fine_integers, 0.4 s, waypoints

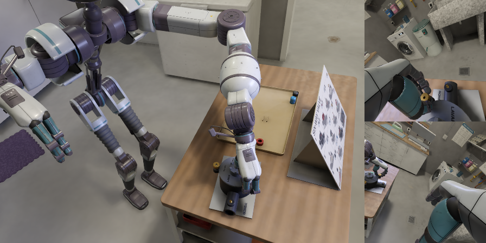R 496 -455 1293, 0 0 -100, 100 0 0, 119, tips 21 -14 152, 30 130 154, 6 130 155. L 858 -64 920, 0 1 -100, -81 59 1, 16, tips 22 -39 153, 34 -75 154, 9 -76 154. Base. Camera 1124 -569 1795, -52 49 -69, 76 64 -12
49605,-45478,129301,22214,22210,16,11900,2129,-1357,15191,2993,12959,15360,575,13026,15452,85803,-6390,91973,-14284,27937,171,1603,2195,-3894,15298,3404,-7501,15424,870,-7575,15435,0,0,0

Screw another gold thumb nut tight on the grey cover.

49578,-45484,129313,22214,22208,10,11900,2124,-1353,15192,2996,12954,15362,572,13022,15453,85893,-6461,92109,-7374,30597,13,123,2275,-5014,14991,3288,-6942,15253,841,-7022,15188,-1,-4,-3
